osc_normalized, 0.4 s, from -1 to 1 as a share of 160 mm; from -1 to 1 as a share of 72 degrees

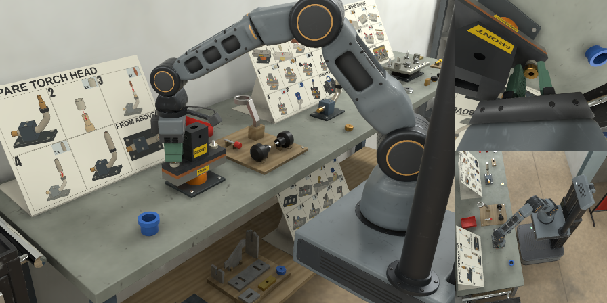R 508 234 108, 0 0 -100, -70 72 0, 25. Base. Camera -273 878 616, 61 -65 -45, -73 -69 1

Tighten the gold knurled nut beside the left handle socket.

[-0.001, -0.005, -0.002, -0.002, -0.004, 0.376, 0.15, 0.000, 0.000, 0.000]
